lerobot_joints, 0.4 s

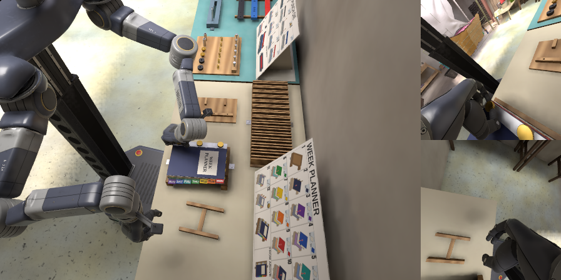R joints 73 74 -80 94 73 -102 127, 443 -365 186, 20 54 -82, -28 -77 -57, 29, tips 14 25 124, 23 68 126, 7 69 125, -10 40 66, -22 39 59. L joints -11 70 -88 50 97 -108 -140, 386 -37 88, 0 0 -100, 92 -39 0, 9, tips 20 -30 106, 18 -63 108, 7 -45 62, -10 -43 56, -22 -42 51. Torso joints 628. Base. Camera 694 -528 956, -19 52 -84, 96 28 -5
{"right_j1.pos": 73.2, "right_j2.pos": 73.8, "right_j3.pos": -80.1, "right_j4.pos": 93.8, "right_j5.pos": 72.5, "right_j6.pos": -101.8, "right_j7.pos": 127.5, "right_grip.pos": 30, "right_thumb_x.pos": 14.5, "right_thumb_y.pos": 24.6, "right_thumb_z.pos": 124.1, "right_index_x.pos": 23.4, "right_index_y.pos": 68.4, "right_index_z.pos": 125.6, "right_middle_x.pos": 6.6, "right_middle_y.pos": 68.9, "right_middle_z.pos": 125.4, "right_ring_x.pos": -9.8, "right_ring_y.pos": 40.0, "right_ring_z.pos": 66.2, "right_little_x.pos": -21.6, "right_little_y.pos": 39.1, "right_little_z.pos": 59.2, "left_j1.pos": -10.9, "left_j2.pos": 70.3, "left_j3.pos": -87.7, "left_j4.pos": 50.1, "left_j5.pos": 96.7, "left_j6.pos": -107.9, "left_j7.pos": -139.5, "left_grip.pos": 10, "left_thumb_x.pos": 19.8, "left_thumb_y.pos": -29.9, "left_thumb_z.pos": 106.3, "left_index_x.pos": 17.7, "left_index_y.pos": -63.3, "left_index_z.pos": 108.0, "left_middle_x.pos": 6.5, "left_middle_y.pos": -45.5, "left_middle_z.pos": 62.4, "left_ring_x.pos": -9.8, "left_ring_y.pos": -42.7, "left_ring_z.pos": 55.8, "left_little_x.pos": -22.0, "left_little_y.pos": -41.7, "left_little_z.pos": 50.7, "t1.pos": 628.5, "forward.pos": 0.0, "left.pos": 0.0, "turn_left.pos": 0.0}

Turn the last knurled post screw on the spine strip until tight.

{"right_j1.pos": 73.2, "right_j2.pos": 73.8, "right_j3.pos": -80.0, "right_j4.pos": 94.0, "right_j5.pos": 72.6, "right_j6.pos": -101.9, "right_j7.pos": 127.6, "right_grip.pos": 30, "right_thumb_x.pos": 14.6, "right_thumb_y.pos": 24.6, "right_thumb_z.pos": 124.2, "right_index_x.pos": 23.4, "right_index_y.pos": 68.4, "right_index_z.pos": 125.6, "right_middle_x.pos": 6.6, "right_middle_y.pos": 68.9, "right_middle_z.pos": 125.4, "right_ring_x.pos": -9.9, "right_ring_y.pos": 40.0, "right_ring_z.pos": 65.6, "right_little_x.pos": -21.4, "right_little_y.pos": 39.0, "right_little_z.pos": 59.2, "left_j1.pos": -11.6, "left_j2.pos": 70.2, "left_j3.pos": -87.9, "left_j4.pos": 49.9, "left_j5.pos": 96.4, "left_j6.pos": -107.7, "left_j7.pos": -139.9, "left_grip.pos": 16, "left_thumb_x.pos": 19.3, "left_thumb_y.pos": -26.3, "left_thumb_z.pos": 106.3, "left_index_x.pos": 16.7, "left_index_y.pos": -66.9, "left_index_z.pos": 108.0, "left_middle_x.pos": 6.6, "left_middle_y.pos": -45.5, "left_middle_z.pos": 62.3, "left_ring_x.pos": -10.6, "left_ring_y.pos": -42.5, "left_ring_z.pos": 55.9, "left_little_x.pos": -21.5, "left_little_y.pos": -41.5, "left_little_z.pos": 51.0, "t1.pos": 628.4, "forward.pos": 0.0, "left.pos": -0.1, "turn_left.pos": 0.0}
